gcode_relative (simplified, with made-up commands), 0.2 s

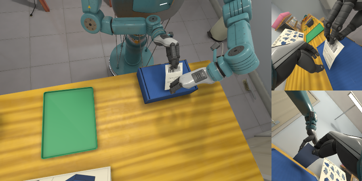R 472 -4 982, 91 4 -42, 42 2 91, 0, tips 15 42 124, 21 52 125, 4 52 125. L 556 3 951, 0 -2 -100, -11 99 -2, 37, tips 15 -21 124, 21 -73 125, 4 -73 125. Base. Camera 688 -273 1449, -28 18 -94, 22 97 12

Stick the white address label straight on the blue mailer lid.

T1 G91 G1 X2.5 Y1.3 Z-5.9
